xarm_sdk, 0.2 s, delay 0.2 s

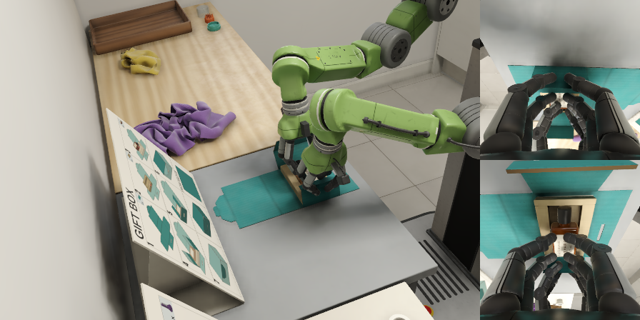R 470 -33 51, 1 22 -98, -100 0 -1, 9, tips 19 -12 146, 18 13 146, -18 13 147, -18 -13 147. L 460 32 49, 0 -26 -96, 100 1 0, 11, tips 19 13 146, 18 -13 146, -18 -13 146, -18 13 146. Base. Camera 797 732 769, -17 -76 -63, -94 31 -12
right.set_servo_cartesian([469.5, -32.9, 51.0, -179.6, 12.8, -89.7])
right.set_gripper_position(60)
right.move_thumb(19.2, -11.9, 145.9)
right.move_index(18.4, 13.0, 146.5)
right.move_middle(-18.4, 13.0, 146.9)
right.move_ring(-18.4, -13.4, 147.0)
left.set_servo_cartesian([460.0, 31.9, 49.1, -180.0, 15.3, 90.5])
left.set_gripper_position(71)
left.move_thumb(18.5, 13.3, 146.3)
left.move_index(18.4, -13.2, 146.4)
left.move_middle(-18.4, -12.8, 146.1)
left.move_ring(-18.4, 12.8, 146.0)
base.move(0.0, 0.0, 0.0)

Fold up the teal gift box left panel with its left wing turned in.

right.set_servo_cartesian([467.0, -33.3, 40.1, -180.0, 13.3, -89.8])
right.set_gripper_position(176)
right.move_thumb(18.2, -12.9, 146.9)
right.move_index(18.4, 28.4, 152.2)
right.move_middle(-18.4, 13.8, 146.8)
right.move_ring(-18.4, -13.8, 147.7)
left.set_servo_cartesian([460.9, 35.6, 56.6, -179.9, 15.2, 90.5])
left.set_gripper_position(69)
left.move_thumb(18.5, 13.7, 146.4)
left.move_index(18.4, -12.7, 146.5)
left.move_middle(-18.4, -13.7, 146.4)
left.move_ring(-18.4, 14.6, 147.1)
base.move(0.0, 0.1, 0.0)
